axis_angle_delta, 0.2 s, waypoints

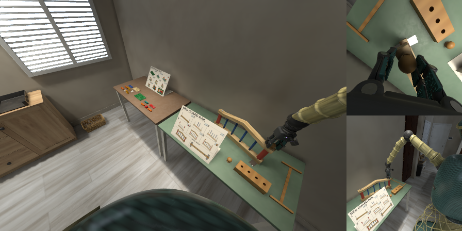R 762 -442 220, 0 0 -100, -8 100 0, 47. Base. Camera 128 28 885, 69 26 -68, 35 -94 0

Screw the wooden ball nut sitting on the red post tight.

position: 0.0 -0.1 -0.1; rotation: 0.00 0.00 1.00 23.5; gripper: 0.7
base: 0.0 0.0 0.0
